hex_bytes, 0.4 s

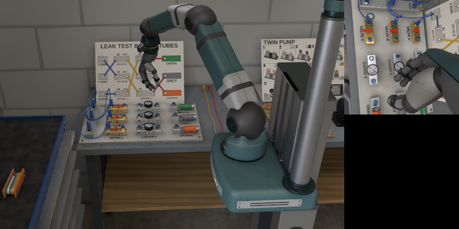R -69 779 1522, 44 80 -41, -58 60 55, 26, tips 15 26 124, 23 67 126, 7 67 125. Base. Camera 1797, 0 52 86, 100 0 0

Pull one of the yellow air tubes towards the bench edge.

803804800800800800BA9800800800800800800800800800780800800
